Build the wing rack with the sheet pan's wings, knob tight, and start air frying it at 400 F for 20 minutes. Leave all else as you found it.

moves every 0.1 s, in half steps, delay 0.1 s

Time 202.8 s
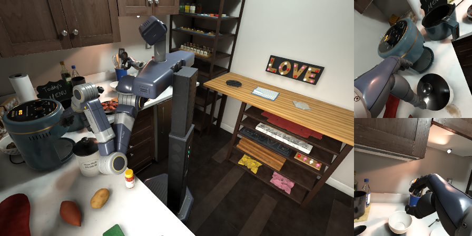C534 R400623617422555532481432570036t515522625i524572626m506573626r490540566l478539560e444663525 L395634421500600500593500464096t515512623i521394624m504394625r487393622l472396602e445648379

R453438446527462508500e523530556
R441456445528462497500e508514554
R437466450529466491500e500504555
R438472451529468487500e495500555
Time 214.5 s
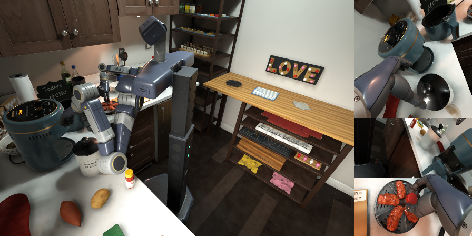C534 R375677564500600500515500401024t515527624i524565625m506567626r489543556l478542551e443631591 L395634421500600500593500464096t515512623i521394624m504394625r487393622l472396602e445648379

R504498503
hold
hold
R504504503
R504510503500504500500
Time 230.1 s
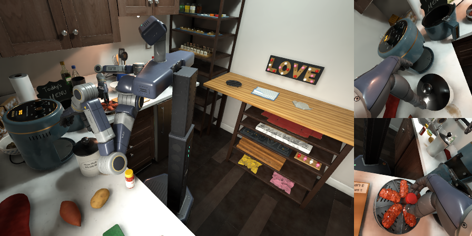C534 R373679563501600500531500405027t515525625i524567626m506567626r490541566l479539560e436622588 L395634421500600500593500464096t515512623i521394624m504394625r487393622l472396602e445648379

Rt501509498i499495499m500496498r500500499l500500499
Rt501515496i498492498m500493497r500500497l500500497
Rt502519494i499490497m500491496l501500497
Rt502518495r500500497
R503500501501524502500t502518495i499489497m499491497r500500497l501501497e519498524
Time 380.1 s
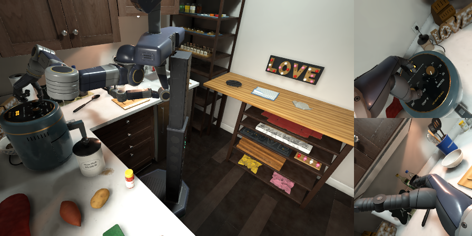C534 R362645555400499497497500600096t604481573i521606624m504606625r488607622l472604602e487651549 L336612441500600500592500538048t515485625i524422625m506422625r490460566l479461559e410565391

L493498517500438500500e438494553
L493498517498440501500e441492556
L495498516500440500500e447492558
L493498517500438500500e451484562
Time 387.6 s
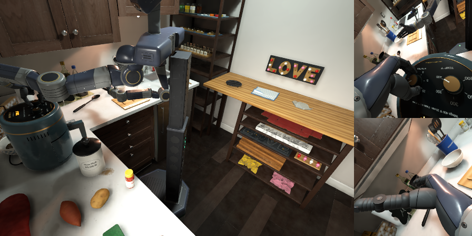C534 R362645554400499497497500600096t604481573i521606624m504606625r488607622l472604602e487651548 L330623450500600500465501406030t515476625i524432625m506431625r489457556l478458551e390580410

L504498503501484502500
L504500503501484502500
L502498504500490500500
Lt503480494
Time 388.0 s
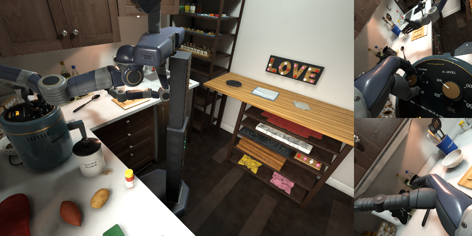C534 R362645554400499497497500600096t604481573i521606624m504606625r488607622l472604602e487651548 L330623450500600501475501403029t512476624i525432625m507431625r489457556l478458551e393581407

hold
hold
L501498502500492500500t504480494i498509497
L501498502500486500500
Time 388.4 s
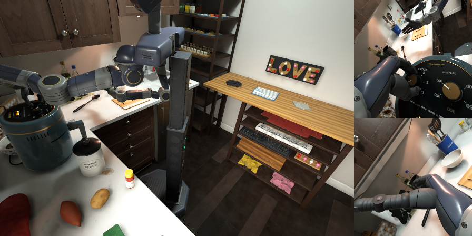C534 R362645555400499497497500600096t604481573i521606624m504606625r488607622l472604602e487651549 L330623450501600501477501403029t513476624i525432625m507431625r489457556l478458551e393582407

L502498504499484503500
L502498504499484503500t505480495
L501498502500490500500
hold
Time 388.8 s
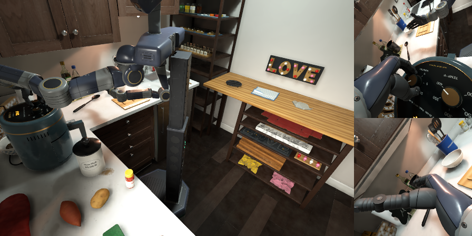C534 R362645554400499497497500600096t604481573i521606624m504606625r488607622l472604602e487651549 L330623450500600501487501401030t513476624i525432625m507431625r489457556l478458551e395583404

hold
Lt505480495
hold
Lt503489498i499505499m500505498
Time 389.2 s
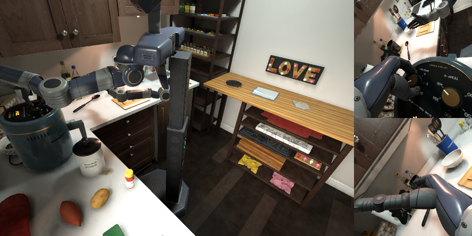C534 R362645555400499497497500600096t604481573i521606624m504606625r488607622l472604602e487651549 L330623450500600501487501401030t514476624i525432625m507431625r489457556l478458551e395583404

Lt499500500i500501500m500501500
Lt499502500i500499500m500498500
Lt500503500i500497500m500497500
Lt500503500i500496500m500496500
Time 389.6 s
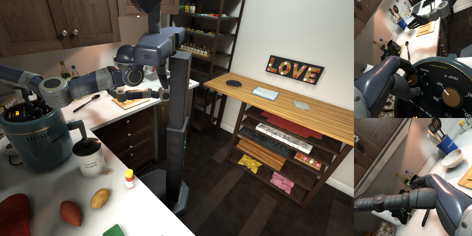C534 R362645555400499497497500600096t604481573i521606624m504606625r488607622l472604602e487651549 L330623450500600501487501401034t514479624i525430625m507429625r489457556l478458551e395583404

Lt500507500i500492500m500493500r500501502l500501501
Lt501506500i499493500r500500504l501502505
L505498502t501504500r500501504l500501503
Lm499498500r500502506l501502505
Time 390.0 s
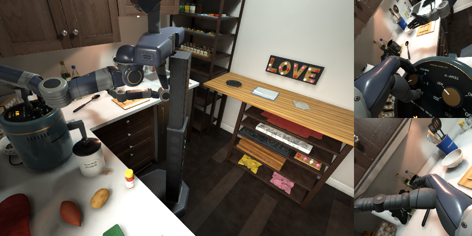C534 R362645555400499497497500600096t604481573i521606624m504606625r488607622l472604602e487651548 L330623450500600501487501401047t515485624i524423625m507422625r490458559l478459554e395583404

Lr500502505l500500503
Lr500500503
Lr500500502l500500502
L504490503r500500502
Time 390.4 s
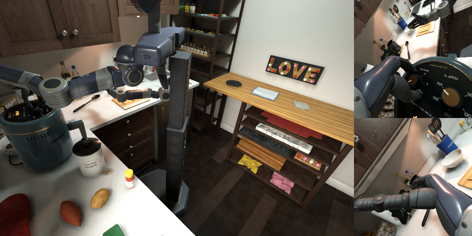C534 R362645555400499497497500600096t604481573i521606624m504606625r488607622l472604602e487651548 L330623450500600501487501401048t515485624i524422625m506421625r490459564l478460557e395583404

L504474503e495478503
L504448500500494500500l501500501
L507424496500482500500
L517426480500470500500
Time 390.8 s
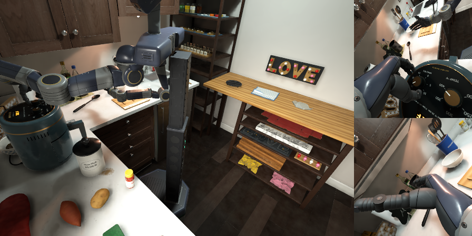C534 R362645555400499497497500600096t604481573i521606624m504606625r488607622l472604602e487652548 L330612450500600501494501400049t515485624i524422625m506421625r490459566l478460559e396577402

L533448455500460500500l500501501
L542474439500452500500e579492431
Re496500505 L543490436500450500500
L541496440500450500500
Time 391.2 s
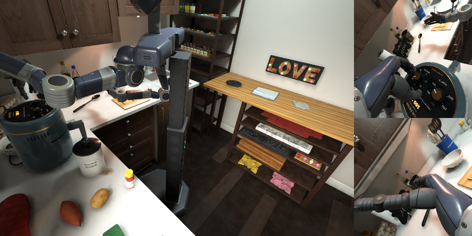C534 R362645554400499497497500600096t604481573i521606624m504606625r488607622l472604602e487652549 L337605437500600500528500404049t515485624i524422625m506421625r490459566l478461560e412574388

L538498444500450500500l501500500
L537500446500450500500
L536498445500450500500
L539498441500450500500
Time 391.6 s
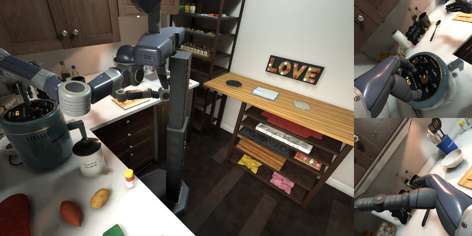C534 R362645555400499497497500600096t604481573i521606624m504606625r488607622l472604602e487651549 L345605424499600500563501422049t515485624i524422625m506421625r490459566l479461560e430575379

L544498438500450500500e585486480
L545498435500452500500
L544498434499458498500
L538498444499468498500
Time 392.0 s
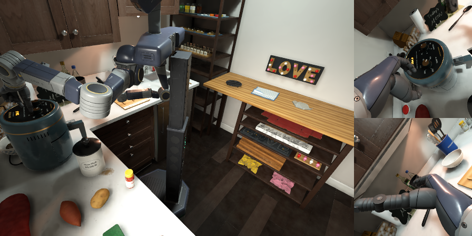C534 R362645554400499497497500600096t604481573i521606624m504606625r488607622l472604602e487651549 L354605409500600500586500450049t515485624i524422625m506421625r490459566l479461560e448572376

L527498461500478500500
L516500478500488500500
L507500492
L504498500
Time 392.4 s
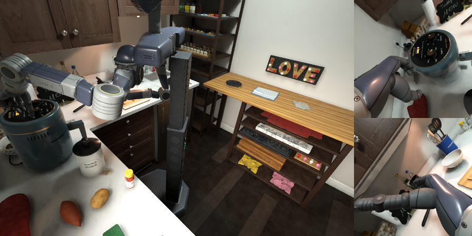C534 R362645555400499497497500600096t604481573i521606624m504606625r488607622l472604602e487651549 L357605403500600500591500460049t515485624i524422625m506421625r490459566l479461560e454573375

hold
hold
hold
hold
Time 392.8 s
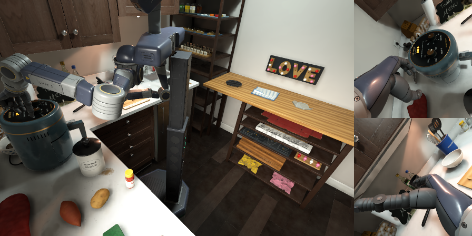C534 R362645555400499497497500600096t604481573i521606624m504606625r488607622l472604602e487651549 L358605403500600500591500459049t515485624i524422625m506421625r490459566l479461560e454573375

hold
hold
hold
hold
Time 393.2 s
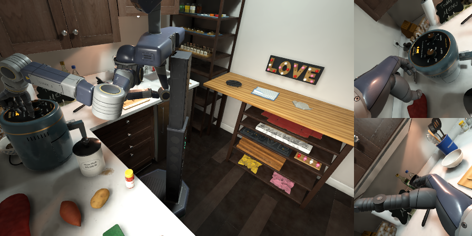C534 R362645555400499497497500600096t604481573i521606624m504606625r488607622l472604602e487651549 L358605403500600500591500459049t515485624i524422625m506421625r490459566l479461560e454573375

hold
hold
hold
hold
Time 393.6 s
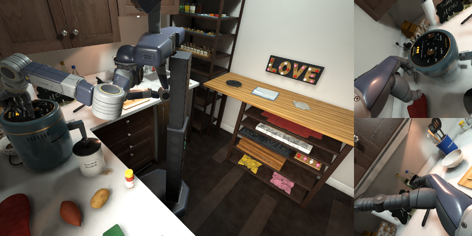C534 R362645555400499497497500600096t604481573i521606624m504606625r488607622l472604602e487651549 L358605403500600500591500459049t515485624i524422625m506421625r490459566l479461560e454573375

hold
hold
hold
hold
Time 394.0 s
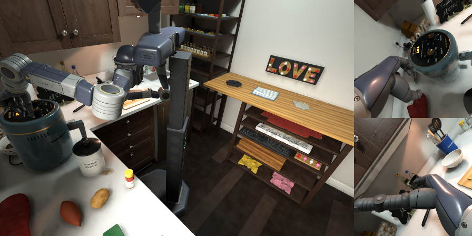C534 R362645555400499497497500600096t604481573i521606624m504606625r488607622l472604602e487651549 L358605403500600500591500459049t515485624i524422625m506421625r490459566l479461560e454573375

done
